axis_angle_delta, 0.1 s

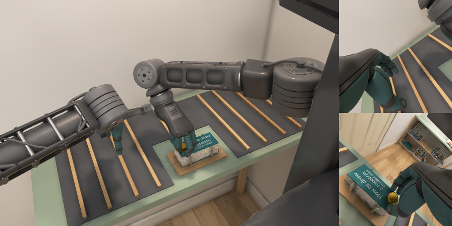R 505 23 892, -1 2 -100, -95 -32 0, 31, tips 15 24 124, 24 69 125, 6 70 126, -10 40 66. L 536 199 947, 2 1 -100, -99 -12 -2, 61, tips 15 -9 124, 24 -85 125, 6 -85 125, -10 -40 66. Base. Camera -22 193 1469, 75 -20 -63, -31 -95 -6

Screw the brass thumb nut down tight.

right position: 0.1 -0.2 0.1; rotation: -0.05 -0.04 1.00 18.6; gripper: 3.1; thumb: 0.0 0.0 0.0; ring: 0.0 0.0 0.0
left position: 0.0 0.0 0.0; rotation: -0.92 -0.33 -0.21 0.1; gripper: 6.1; thumb: 0.0 0.0 0.0; index: 0.0 0.0 -0.1; middle: 0.0 0.0 0.0; ring: 0.0 0.0 0.0
